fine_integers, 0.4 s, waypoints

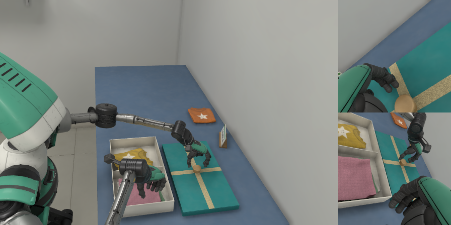R 442 -81 215, 1 0 -100, 64 77 1, 28, tips 15 25 124, 21 68 125, 4 68 125, -12 68 122, -27 70 110. L 726 187 66, 0 0 -100, -100 -1 0, 60, tips 15 -9 124, 24 -84 126, 6 -84 125, -10 -40 66, -22 -39 60. Base. Camera 310 -812 990, 21 83 -52, 98 -21 7
44248,-8113,21481,10700,29469,78,2769,1513,2532,12424,2121,6823,12511,411,6779,12512,-1213,6828,12195,-2739,7033,10956,72553,18746,6650,22325,-22090,-40,5994,1493,-931,12440,2368,-8424,12550,626,-8426,12532,-977,-4010,6645,-2159,-3903,6012,0,0,0

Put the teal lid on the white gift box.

44256,-8113,21478,10699,29470,78,2759,1491,2512,12427,2129,6867,12502,409,6773,12515,-1210,6833,12192,-2748,6979,10929,72685,18670,4249,22322,-22117,44,6015,1506,-897,12441,2365,-8442,12551,647,-8348,12529,-980,-4013,6653,-2141,-3903,6020,5,0,0
